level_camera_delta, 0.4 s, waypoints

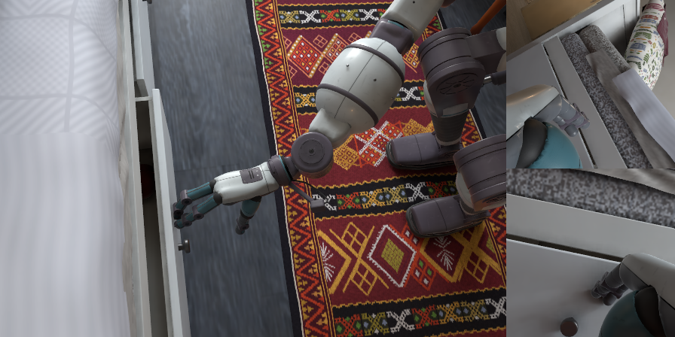R -7 816 199, -44 79 -43, -88 -48 1, 119, tips 21 -14 152, 30 129 154, 6 129 155. L 226 668 -131, -96 -10 26, 26 2 96, 119, tips 21 13 152, 30 -130 154, 6 -130 154. Camera 1031, 9 92 37, 100 -10 0

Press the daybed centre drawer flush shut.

R471500495500500500500t500500500i500501500m500501500 L500500500
